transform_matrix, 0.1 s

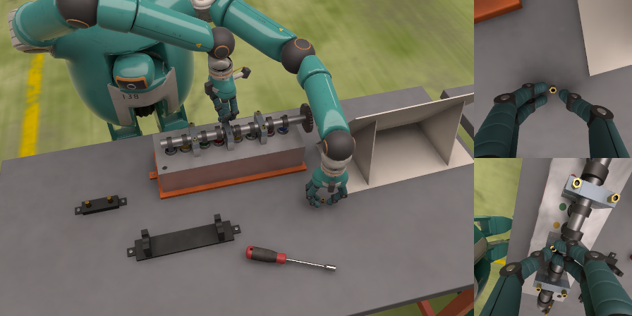R 341 169 175, 0 0 -100, 98 21 0, 0, tips 0 -10 145, 12 9 146, -12 4 145. L 608 356 17, 0 0 -100, 45 89 0, 17, tips 0 18 146, 12 -17 146, -12 -16 146. Base. Camera 1097 -94 991, -58 23 -78, 38 92 -1
right matrix: -0.209 0.978 -0.001 0.341 0.978 0.209 0.003 0.169 0.003 0.000 -1.000 0.175; gripper: 0.000; thumb: 0.000 -0.010 0.145; index: 0.012 0.009 0.146; middle: -0.012 0.004 0.145
left matrix: -0.892 0.452 -0.001 0.608 0.452 0.892 0.004 0.356 0.003 0.003 -1.000 0.017; gripper: 0.017; thumb: 0.000 0.018 0.146; index: 0.012 -0.017 0.146; middle: -0.012 -0.016 0.146
base: 0.000 0.000 0.000

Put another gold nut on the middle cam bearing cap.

right matrix: 0.266 0.964 0.001 0.339 0.964 -0.266 0.003 0.171 0.003 0.000 -1.000 0.175; thumb: 0.000 -0.003 0.143; index: 0.012 0.003 0.144
left matrix: -0.892 0.452 -0.003 0.608 0.452 0.892 0.002 0.356 0.003 0.000 -1.000 0.016; gripper: 0.018; thumb: 0.000 0.018 0.145; index: 0.012 -0.016 0.147
